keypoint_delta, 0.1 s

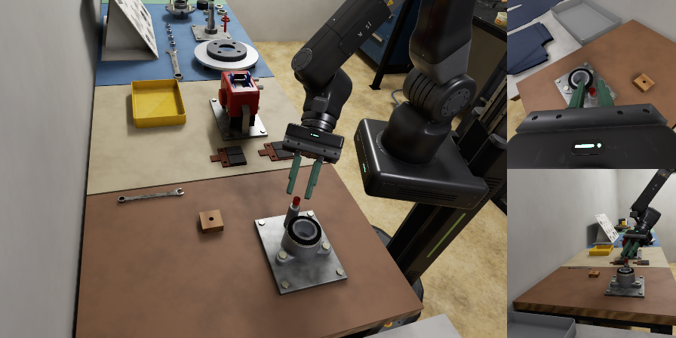R 136 461 435, -23 60 -76, -96 -1 28, 24. Camera 580, 7 69 72, 99 -10 0

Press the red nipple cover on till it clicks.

R500501500477499507523499494
